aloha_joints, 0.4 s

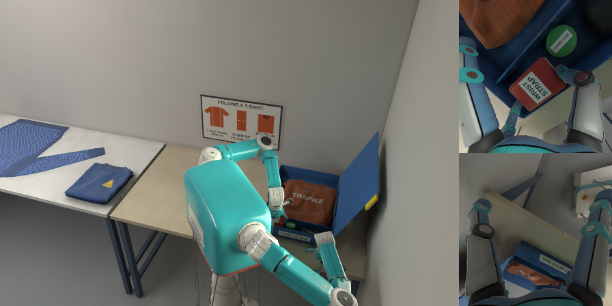R joints 40 70 -51 134 58 -73 -50, 378 -247 125, 31 19 -93, -53 85 -1, 126, tips 0 -84 117, 97 0 108, 0 91 112, -97 0 108. L joints 82 29 -93 120 -110 85 69, 314 91 86, 14 16 -98, 75 -67 0, 75, tips 0 48 124, 96 0 108, 0 -40 127, -96 0 108. Torso joints 485. Base. Camera -416 -1060 1456, 32 75 -58, 92 -39 -1
[1.429, 0.510, -1.623, 2.102, -1.920, 1.488, 1.199, 0.59, 0.000, 0.048, 0.124, 0.096, 0.000, 0.108, 0.000, -0.040, 0.127, -0.096, 0.000, 0.108, 0.705, 1.215, -0.894, 2.347, 1.021, -1.279, -0.878, 1.00, 0.000, -0.084, 0.117, 0.097, 0.000, 0.108, 0.000, 0.091, 0.112, -0.097, 0.000, 0.108, 0.485, 0.000, 0.000, 0.000]

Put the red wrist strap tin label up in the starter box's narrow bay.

[1.384, 0.485, -1.664, 2.065, -1.982, 1.462, 1.199, 0.48, 0.000, 0.037, 0.123, 0.098, 0.000, 0.107, 0.000, -0.020, 0.123, -0.096, 0.000, 0.108, 0.705, 1.215, -0.893, 2.348, 1.021, -1.279, -0.878, 1.00, 0.000, -0.084, 0.117, 0.099, 0.000, 0.107, 0.000, 0.091, 0.112, -0.099, 0.000, 0.107, 0.485, 0.000, 0.000, 0.000]
